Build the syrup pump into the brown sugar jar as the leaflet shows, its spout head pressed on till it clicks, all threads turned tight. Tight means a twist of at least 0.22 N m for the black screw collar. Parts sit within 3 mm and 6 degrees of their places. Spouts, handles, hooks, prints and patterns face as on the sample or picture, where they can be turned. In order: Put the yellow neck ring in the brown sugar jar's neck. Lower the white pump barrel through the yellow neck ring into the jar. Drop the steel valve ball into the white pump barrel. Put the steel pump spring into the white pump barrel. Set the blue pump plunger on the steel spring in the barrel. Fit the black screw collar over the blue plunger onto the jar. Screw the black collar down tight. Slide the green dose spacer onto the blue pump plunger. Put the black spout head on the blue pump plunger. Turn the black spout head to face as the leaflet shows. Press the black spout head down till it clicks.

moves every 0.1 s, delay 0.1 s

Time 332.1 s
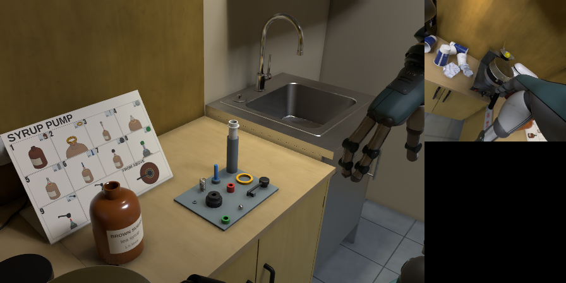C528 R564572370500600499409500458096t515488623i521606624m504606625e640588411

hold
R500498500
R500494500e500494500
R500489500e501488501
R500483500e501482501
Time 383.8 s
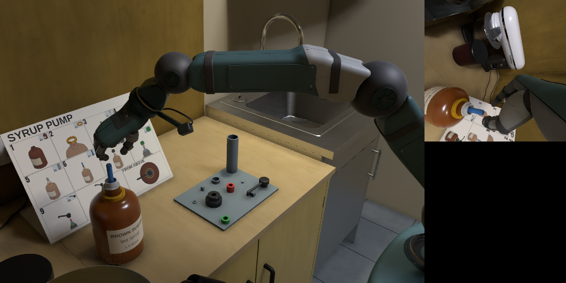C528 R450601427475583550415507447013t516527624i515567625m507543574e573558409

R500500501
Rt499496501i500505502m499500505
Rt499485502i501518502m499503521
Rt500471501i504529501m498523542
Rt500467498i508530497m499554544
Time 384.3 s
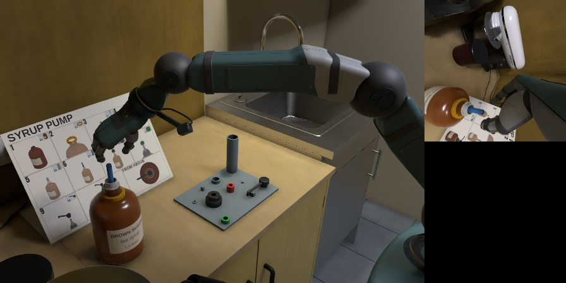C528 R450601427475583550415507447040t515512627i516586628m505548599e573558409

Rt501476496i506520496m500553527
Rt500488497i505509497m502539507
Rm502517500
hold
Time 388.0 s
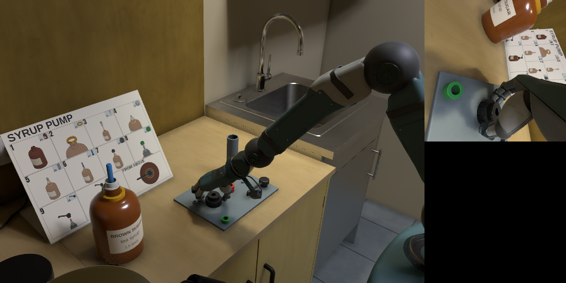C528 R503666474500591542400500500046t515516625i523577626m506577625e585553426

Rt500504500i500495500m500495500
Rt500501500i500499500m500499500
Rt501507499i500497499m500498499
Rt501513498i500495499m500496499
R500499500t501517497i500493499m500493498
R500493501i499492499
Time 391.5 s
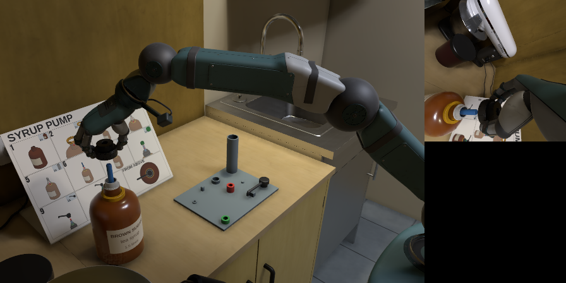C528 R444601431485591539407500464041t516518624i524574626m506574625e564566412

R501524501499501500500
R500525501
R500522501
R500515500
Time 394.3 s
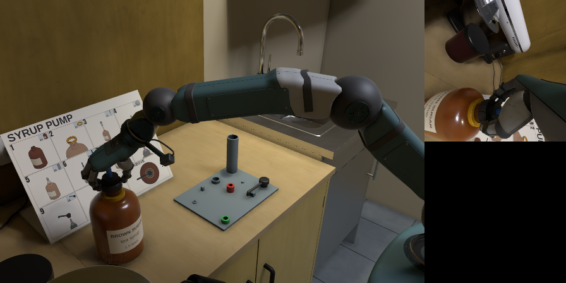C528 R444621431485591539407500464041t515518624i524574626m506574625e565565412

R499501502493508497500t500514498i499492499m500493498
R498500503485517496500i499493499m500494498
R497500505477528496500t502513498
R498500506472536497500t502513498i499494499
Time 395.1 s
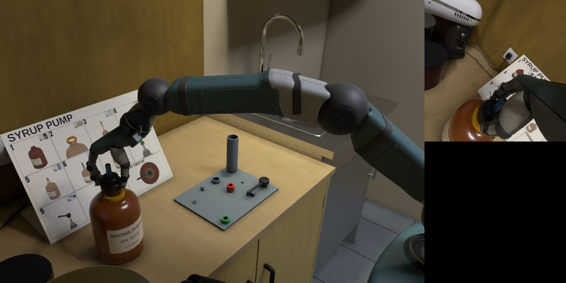C528 R444621432491598482410500544041t514517624i523573626m507574624e563568415

R505503504472536520500i500495499
R506504503473532524500t502509499i500496499m500496500
R506504502477524524500t500503500i500499500m500499500
R505503501483516520500t500499500i500501500m500501500
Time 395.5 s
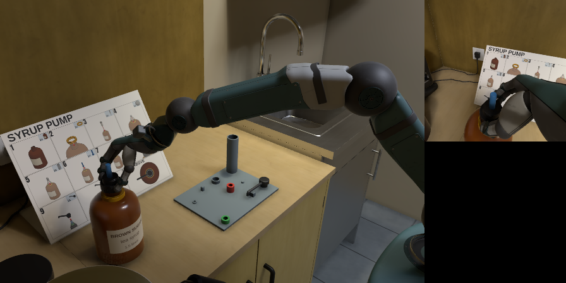C528 R444622432449576461439500579042t514517624i523574626m507575625e573558414

R503502500491508512500t500497500i499503500m500503500
R501500500498502503500t500495500i499504500m500504500
R498499500505496493500t500495500i500507500m499505500
R496498500511490484500t501498500i501505500m499503500
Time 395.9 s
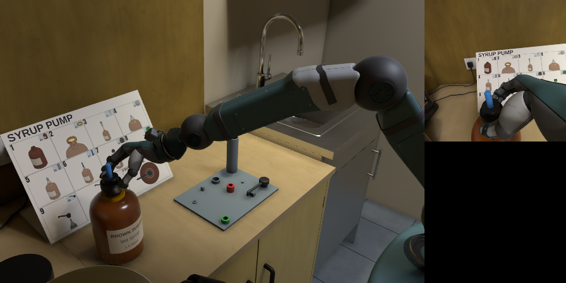C528 R444622432442571460443500582052t514513624i523579626m507580625e575557414

R494497499518482478500i501502500
R494496499523474475500
R495497498525469477500
R496498496525465481500
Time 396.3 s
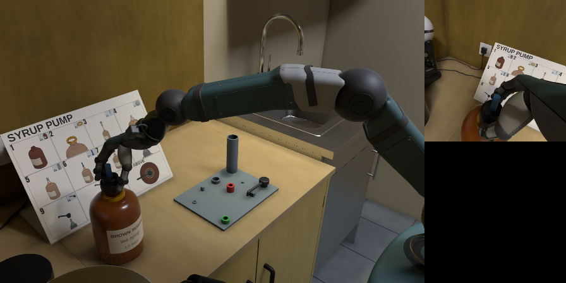C528 R444622432482594472419502558054t515512624i524581626m506581625e565566415

R497499495525463486500
R497499495525462490500
R499500495525461495500
R501500494526460498500
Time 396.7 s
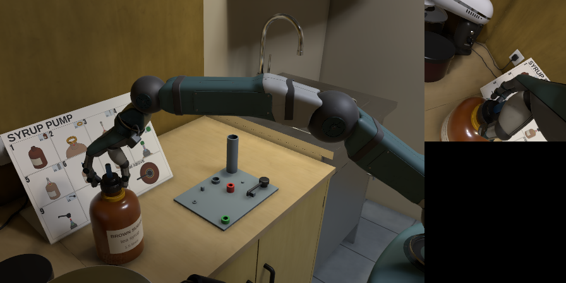C528 R443622432505600507400504507054t515512624i524581626m506581625e557575415

R502500494527461502500
R503501495528463505500
R505503496529465510500
R506503496530468513500t500506500i500495499m500495500
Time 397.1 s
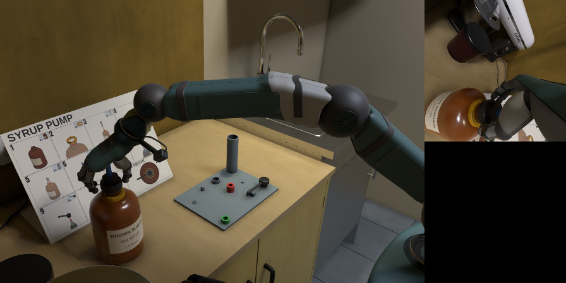C528 R443622431484588545411506456054t515512624i524581626m506581625e564566412

R506502497526476514500
R504502498520484513500i500495500m500495500
R502502499511491508500t500499500i500496500m500495500
Ri500496500m500495500
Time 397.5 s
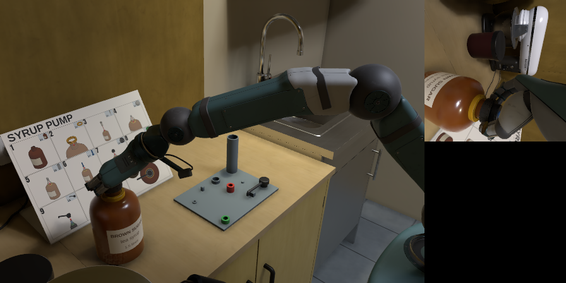C528 R444622431457567560424509436045t516516624i524576625m506575625e572559410

Rt500501500i500499500m501500500
Rt500507500i500499500m500500499
R500500501499501499500t500511499i500498500m500498499
R498499501492506494500t500512498i499496499m500496499
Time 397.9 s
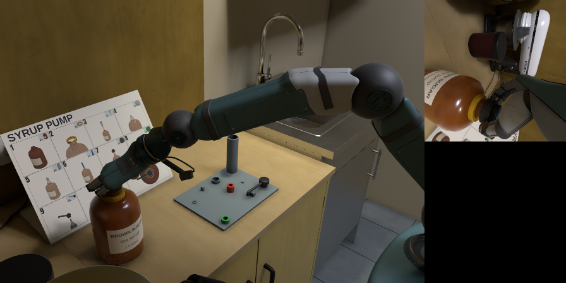C528 R444622431457567560424509436044t516516625i524576625m506575625e572559410

R496498501485512488500i499495499
R494497503477521485500t501511498i499494499m500495499
R494497504472529484500
R494497505470535487500
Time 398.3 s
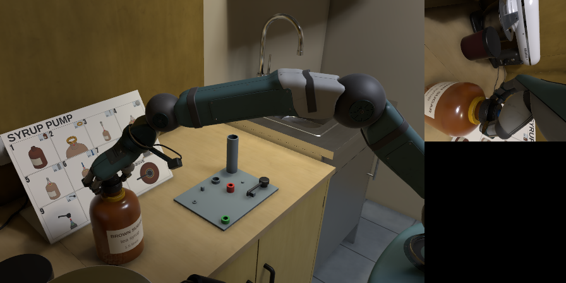C528 R444622431487589543410508457042t515516624i524574625m507574625e562568412

R495498505471539491500
R497499506472541495500
R499500506474542499500
R500500506475542503500
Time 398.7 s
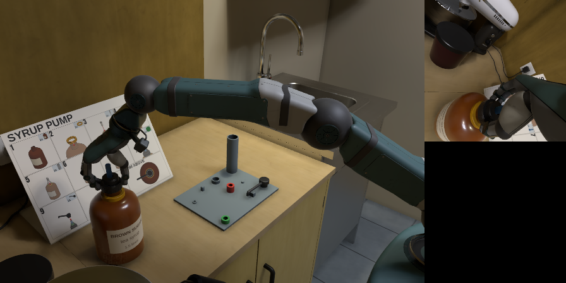C528 R443622432509600504401508510042t515516624i523574625m507573624e555578416

R502500506475542507500
R503501505475541511500
R504501505475539515500
R505502504475537520500
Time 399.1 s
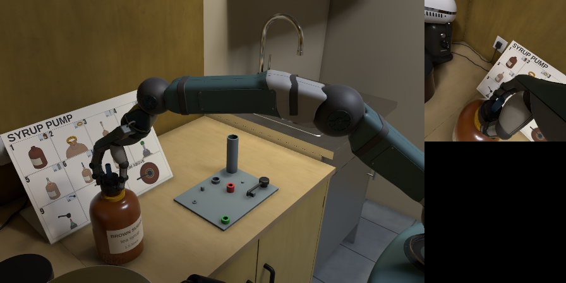C528 R444622433485594469422508562042t514516624i523573625m507573624e563568416

R506504503475533524500t503509499i500498500m500497500
R506504502480525524500t501503500i500499500m500499500
R505504501485516520500t500499500i500501500m500501500
R503503500492508512500t500497500i500503500m500503500
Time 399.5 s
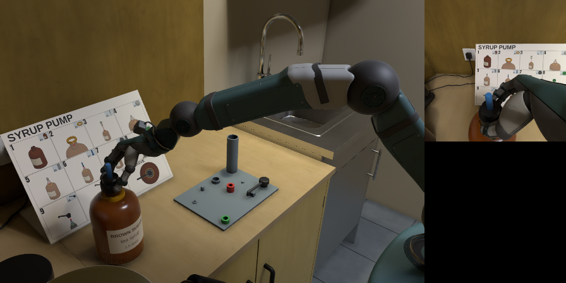C528 R444622433443570457447508584044t513515624i524574625m507575625e574558414

R501501500498502503500t501495500i500505500m500504500
R498499500505495492500
R496497500511489484500t501498500i500504500m500503500
R494497499518480478500t501500500
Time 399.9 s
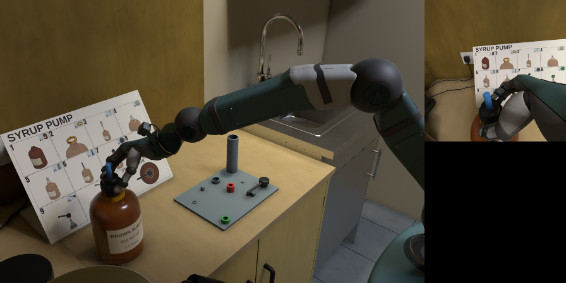C528 R444622433447573458445508583052t514511624i524578625m507579625e574558414

R493496498522471476500t501501500i500502500m500502500
R494497497525465478500
R495498496525462482500
R497498495525460487500
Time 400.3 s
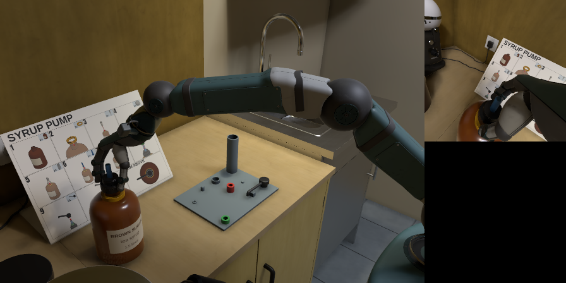C528 R443622433496597477413508549054t515512624i524581625m507581625e560572416

R498499494524459491500
R499499493525459495500
R500500493525459499500
R502500494527459503500
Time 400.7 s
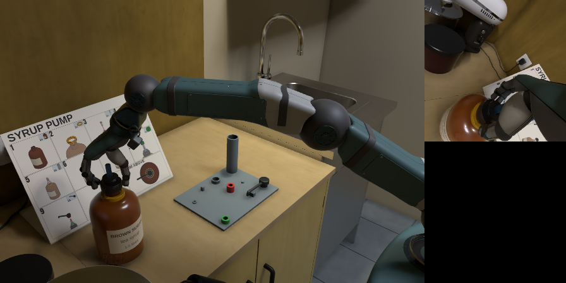C528 R443622432507599515400508495054t515512624i524581625m507581625e555577415

R504501495528460507500
R505502495529464511500
R506503495530467515500t500506500i500495500m500496500
R506503496526475516500
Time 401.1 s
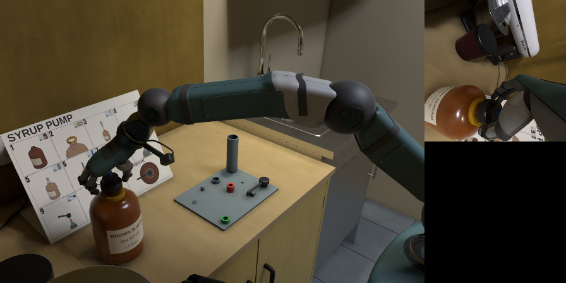C528 R444622431475582552416508447052t515513624i524580625m507580625e566564411

R505502498520483514500t500505500i500495500m500496500
R502501499511491508500t500499500i500495500m500496500
R500501500504497503500i500500501m500496500
Ri500501500m500496500
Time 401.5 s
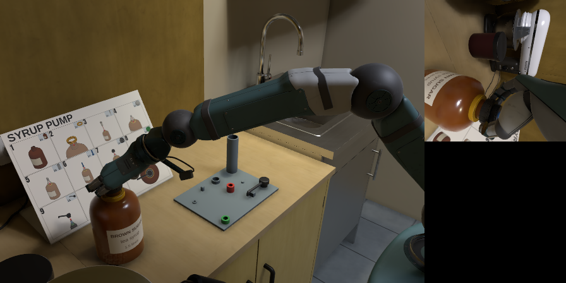C528 R444622431456567560424509436046t515515624i524575626m507575625e572559410

Rm500496500
R500500500498501499500t500504500i500496499m500499500
R499499501492506494500t500508499i500494499m500498499
R497497502485512488500t501512499i499493499m500496499
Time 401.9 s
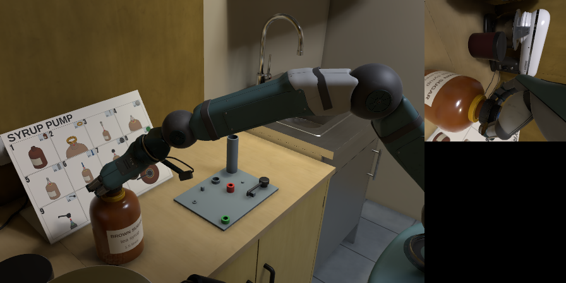C528 R444622431458568560423508436045t515515624i524575625m507574625e572559410

R495497503477521485500
R494497504472529484500i499493499m499495499
R495497505470535487500t501511499
R496498506471538491500i500494499
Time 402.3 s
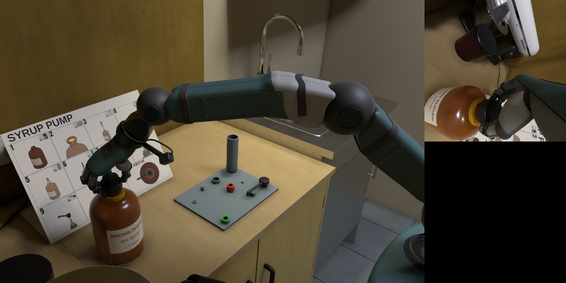C528 R443622431492592539408508463042t515516624i524573625m506572625e562568412

R498498506473540495500
R499499506474541499500
R501500506475542503500
R502500505475542507500
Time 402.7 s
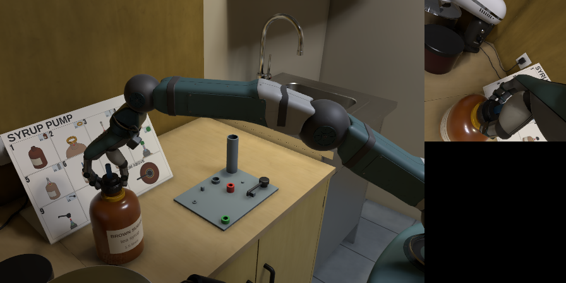C528 R443622432507600493403508525041t514516624i524573625m506572625e555577416

R503501505475541511500
R505502504475539515500
R506502503475536520500
R507503503476532524500t503508499i499497500m501497500
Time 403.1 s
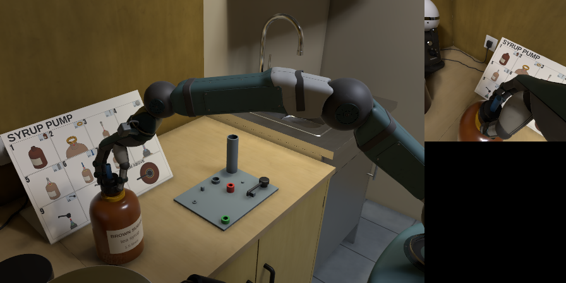C528 R444622433473589463430508571042t513516624i524572625m506573624e567564416

R506504501480525524500t501503500i500499500m500499500
R505504500485517520500t500499500i500501500m500501500
R503502500491509512500t500497500i500503500m499502500
R501501500498502503500t500495500i500505500m500504500
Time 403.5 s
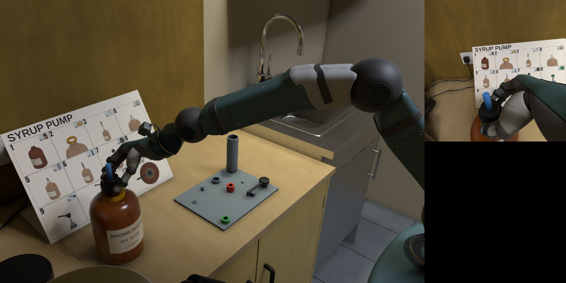C528 R445622433440567457449509586046t513514624i524574625m506575625e574557414

R498499500505495493500t501495500i500507500m500506500
R496498499511488484500t502499500m501506500
R494497498518479478500m501503500
R493496498523471476500
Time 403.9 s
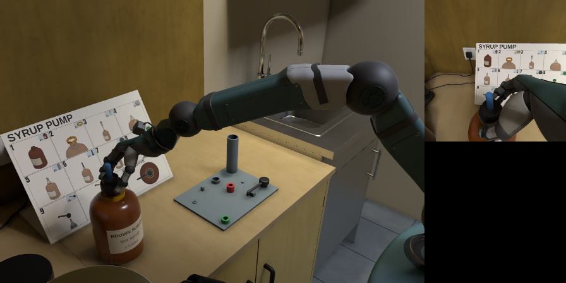C528 R444622433461583460437508577055t515511624i524581625m506581625e570561415

R494497497525466478500i499500500
R495498496524462482500t500501500
R496499495524460487500
R498499494525459491500
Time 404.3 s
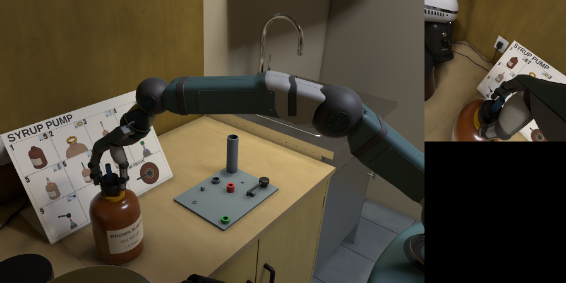C528 R443622432503599485407508537054t515512624i524581625m507581625e557575416

R500499494525458495500
R501499494525458499500
R501501494526459503500
R503501494528461507500
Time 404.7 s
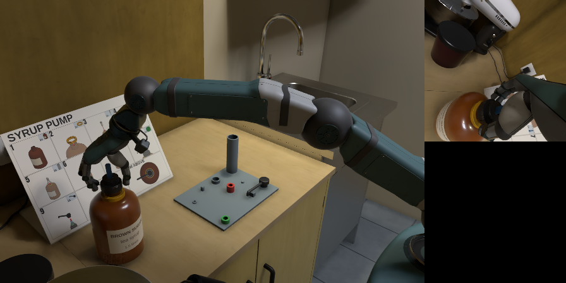C528 R443622432506598521401508487054t515512624i524581625m507581625e555577415

R505501495529463512500
R506502495530467515500t500505500i500495500m500495500
R506503496526475516500
R505503498520483514500t500505500i500495500m500495500
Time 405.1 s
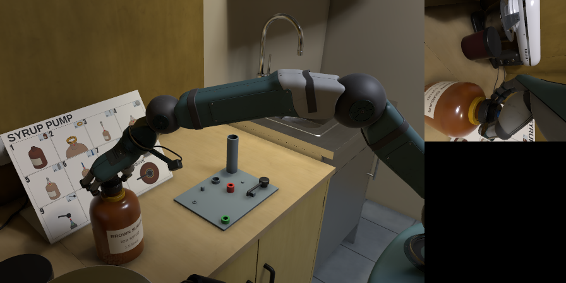C528 R444622431466576556420508441048t515514625i523577625m507578625e569561410

R503502499511491508500t500499500i500495500m500496500
R501501500504497503500i500495500m500496500
Ri501500500m500496500
R500500500t500502500i500499500m499500500
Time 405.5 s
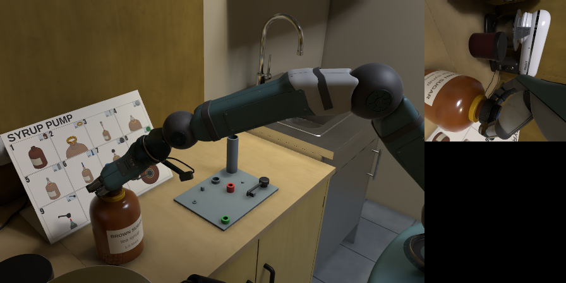C528 R444623431456566560424509436046t515514625i524575626m507574625e572559410

R500500500499501499500t500506499i500497499m500499499
R498499501492506494500t501510499i499495499m500497499
R497498502485512488500t501511499i499494499m500495499
R495497503477521485500
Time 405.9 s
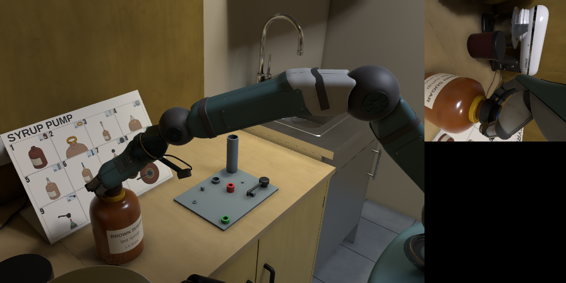C528 R444623431467576556420508441043t515516624i524574625m506573625e569561410

R494496504472529484500t501511498i500494499
R495497505470535487500
R496498505471538491500
R498498505473540495500t502511499
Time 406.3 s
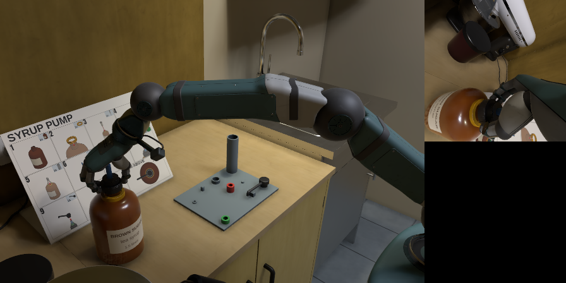C528 R443622432503597524402508482042t514516624i524573625m506572625e557575414

R499499506474541499500
R501500506475542503500
R502500506475542507500
R503501505475541511500
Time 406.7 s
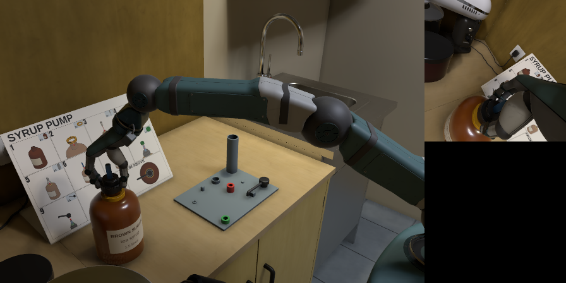C528 R443622432502599484408508539042t514516624i524573625m506573625e557575416

R505501504475539515500
R506502503476536521500
R507504502476533525500t503509499i499497499
R506504501479525524500t501503500i500499500m500499500
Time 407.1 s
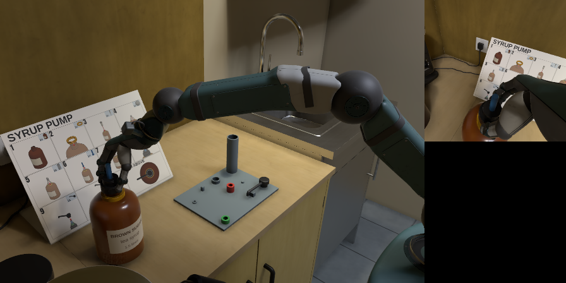C528 R444622433466586461434508575042t513516624i524572625m506573625e567564416

R505504501485517520500t500499500i500501500m500501500
R503502500492508512500t500497500i500503500m500503500
R501501500498502503500t501495500i500505500m500504500
R498499500505495493500t502496500i500507500m500506500
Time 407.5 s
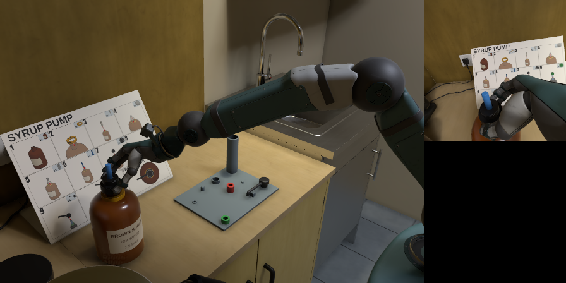C528 R445623433439567457449509586047t513513624i524575625m506576625e574558414

R496498499511488484500t502499500
R495497498518480478500t501501500
R494497498522471476500
R494497497525465478500
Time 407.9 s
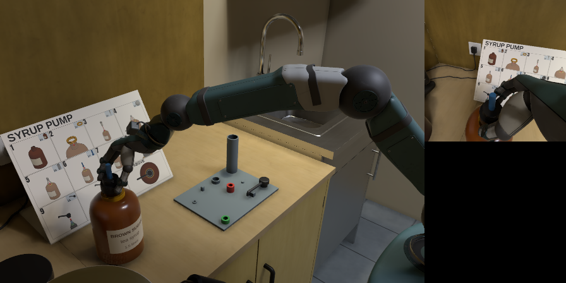C528 R444623433474589464429508570055t515512624i524581625m506581625e566564416

R495498496525462482500
R497498495525460487500
R498499494524459491500
R499499494525459495500
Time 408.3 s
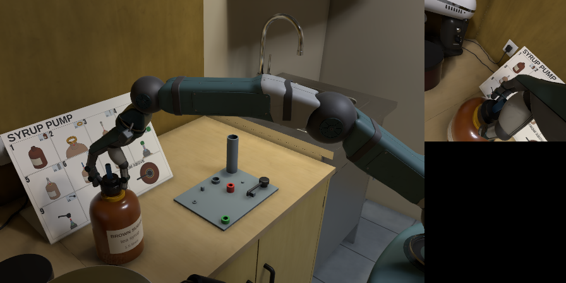C528 R443623432507600495403508523054t515512624i524581625m506581625e555577416

R500500494525458499500
R502500494527459503500
R504501494528461507500
R505502495529463512500
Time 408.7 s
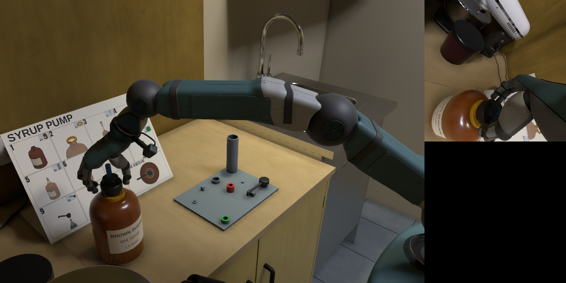C528 R443623432499595531404508474054t515512624i524581625m506581625e557575414

R506502495530467515500t500506500i500495500m500496500
R506502496526475516500
R505503498520483514500i500495500m500496500
R502502499511491508500t500499500i500495500m500496500
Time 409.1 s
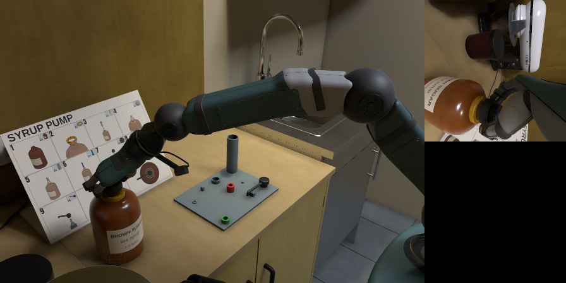C528 R444623431460570559423508437046t515515624i524576625m506577625e571559410

Ri500495500m500496500
Ri500501500m500496500
Rm500496500
R500500501499501499500m500496500
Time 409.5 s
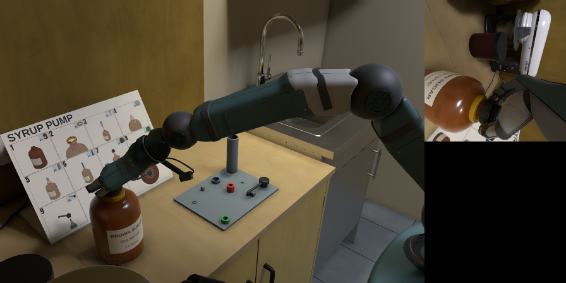C528 R444623431457567560424509436046t515513624i524576625m506573625e572559410

R498499501493506494500t500504500i499497500m500499500
R497498502485512489500t501509499i499495499m500498499
R495497503477521485500t501512499i499494500m500496499
R495497504472529484500
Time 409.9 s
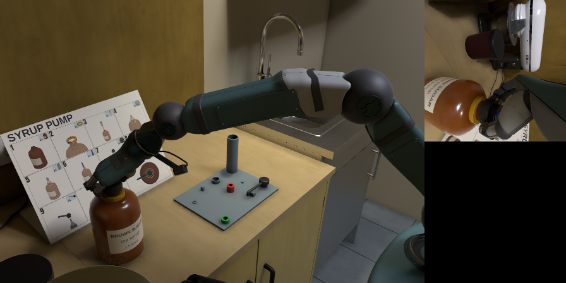C528 R444623431476583551415508448043t515515624i524574625m506573625e566564411

R495498505470535487500t501511499i500494500m500495499
R496498505471539491500
R498499506473540495500i500495499
R499500506474541499500
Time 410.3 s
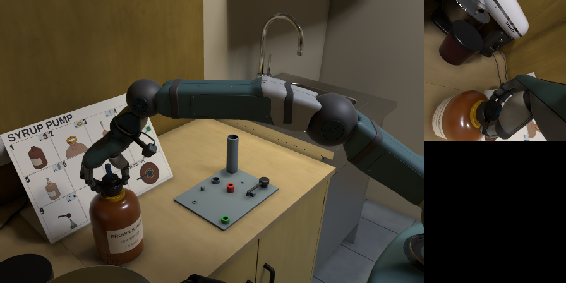C528 R443623432508599514400508496042t514516625i524573626m506572625e555577415

R501500506475542503500
R502500505475542507500
R503501504475541511500
R505502504475539515500t503511498
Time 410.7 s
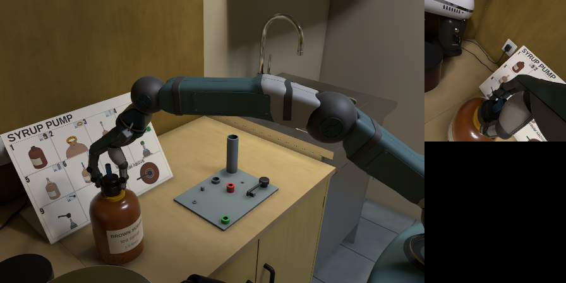C528 R443623432495597475414508551042t513515624i524572625m506572625e560571416

R506503503475537520500
R507504502476532524500t503509499i499497499m500496499
R506504501480525524500t501503500i500499500m500499500
R505503500485517520500t500499500i500501500m500501500
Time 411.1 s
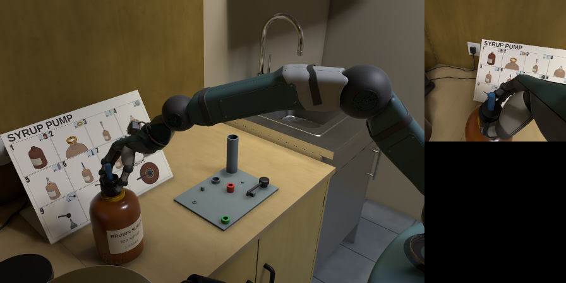C528 R444623433450576458444508582043t513515624i524572625m506573625e572559415

R503502500491509512500t500497500i500503500m500502500
R501501499498502503500t500495500i500505500m500504500
R499500499505495493500t501495500i500508500m500507500
R497498499511488485500t502499500i500506500
